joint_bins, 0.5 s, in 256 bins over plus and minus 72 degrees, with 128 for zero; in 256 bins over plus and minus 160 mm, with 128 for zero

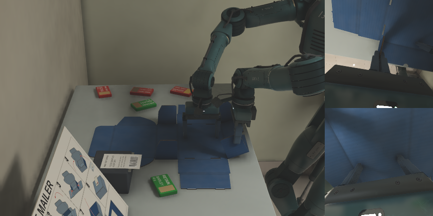R joints 83 -2 -114 63 94 -67 -23, 486 39 15, 0 -2 -100, 100 -2 0, 99. L joints 95 45 -117 119 77 -67 74, 388 178 77, 7 1 -100, -4 -100 -2, 3. Torso joints 414. Base. Camera 651 1466 850, -2 -89 -45, -100 3 -1

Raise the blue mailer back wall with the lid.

128 128 128 128 128 128 128 231 123 114 132 91 156 123 97 43 129 128 128 128
